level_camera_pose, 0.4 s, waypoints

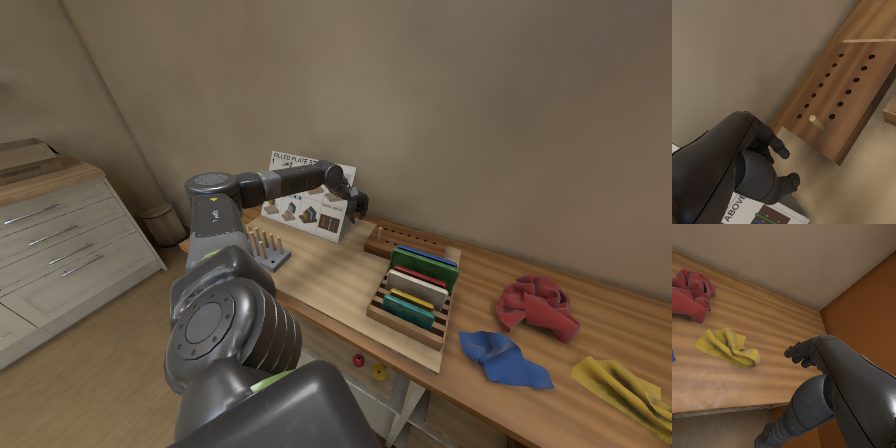R 529 296 0, 0 100 0, 86 0 51, 96, tips 15 -12 123, 21 106 124, 4 106 125, -13 107 122, -28 104 102. L 67 460 655, 1 100 1, -82 1 -58, 10, tips 16 -29 125, 15 -65 126, 7 -43 74, -10 -40 66, -21 -39 60. Base. Head 60 36. Camera 609, -1 59 80, 100 2 0
R632574250500600500586500551096t500500500i500500500m500500500r500500500l500500500 L517615414501600501418501442010t500500500i500500500m500500500r500500500l500500500 B500500500 E500500

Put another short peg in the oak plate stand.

L478611413501600502428502431010m500499499
